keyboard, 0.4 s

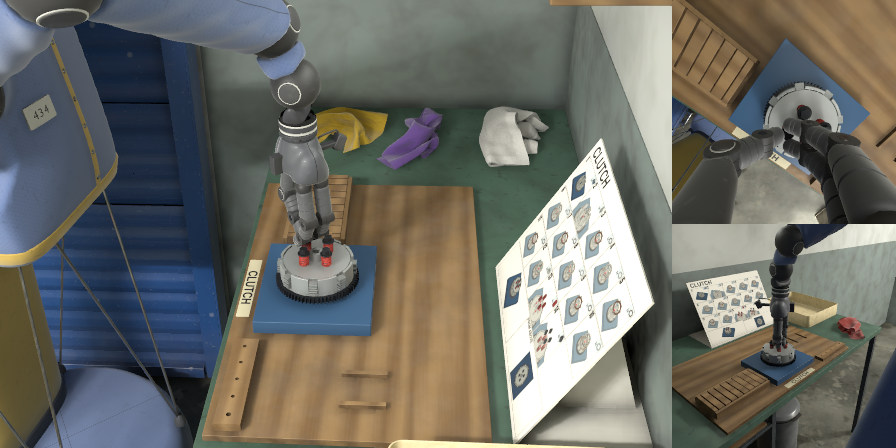R -78 878 1303, 0 100 0, 50 0 -86, 0, tips 0 -11 176, 15 8 177, -15 10 178. Base. Camera 1805, -2 56 83, 100 3 0

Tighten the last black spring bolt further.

> d4 i1 e42 thumb 0 2 -1 index 0 -1 0 middle 0 -1 0
